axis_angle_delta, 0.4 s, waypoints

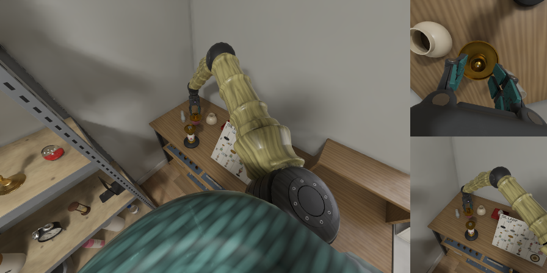R 882 -556 121, 0 0 -100, 48 88 0, 56. Base. Head -39 50. Camera 110 -50 879, 51 -40 -76, -62 -78 0

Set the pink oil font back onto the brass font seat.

position: -0.1 -0.1 -3.2; rotation: 0.28 -0.96 -0.09 0.6
base: 0.0 0.0 0.0
head: 0.1 -0.1
